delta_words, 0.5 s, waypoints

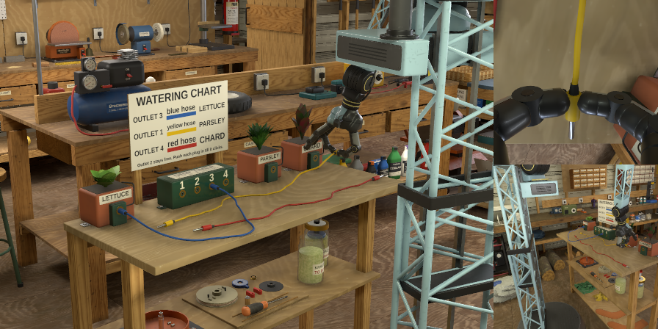R 306 638 2438, -23 96 15, -82 -28 50, 6, tips 0 -18 157, 30 95 176, 0 12 159, -30 101 174. Base. Camera 735, 0 27 96, 100 0 0

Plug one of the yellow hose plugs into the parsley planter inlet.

R left 31 up 3 near 23 tipaway 2 ccw 21 tipleft 7 close 6t500520487i500499500m500470479r500494503 B500500500
